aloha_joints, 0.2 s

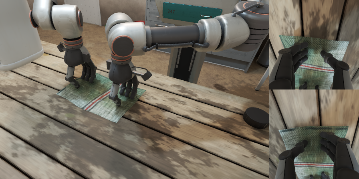R joints -67 145 37 86 -63 55 36, 583 -275 18, 0 0 -100, -100 5 0, 35, tips 0 -27 145, 23 25 146, 0 25 146, -23 26 146. L joints 80 -4 -85 52 -101 89 53, 592 -85 18, 0 0 -100, 100 -5 0, 35, tips 0 27 145, 23 -26 147, 0 -26 147, -23 -26 147. Torso joints 509. Base. Camera 965 147 402, -70 -35 -62, -46 89 2
[1.396, -0.062, -1.479, 0.913, -1.767, 1.546, 0.920, 0.28, 0.000, 0.027, 0.145, 0.023, -0.026, 0.147, 0.000, -0.026, 0.147, -0.023, -0.026, 0.147, -1.168, 2.532, 0.649, 1.494, -1.108, 0.964, 0.628, 0.28, 0.000, -0.027, 0.145, 0.023, 0.025, 0.146, 0.000, 0.025, 0.146, -0.023, 0.026, 0.146, 0.509, 0.000, 0.000, 0.000]

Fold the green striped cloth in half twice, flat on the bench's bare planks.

[1.394, -0.064, -1.480, 0.908, -1.768, 1.543, 0.917, 0.20, 0.000, 0.022, 0.145, 0.023, -0.021, 0.147, 0.000, -0.021, 0.147, -0.023, -0.021, 0.147, -1.173, 2.532, 0.648, 1.491, -1.109, 0.961, 0.627, 0.22, 0.000, -0.023, 0.145, 0.023, 0.021, 0.146, 0.000, 0.021, 0.146, -0.023, 0.022, 0.146, 0.508, 0.000, 0.000, 0.000]
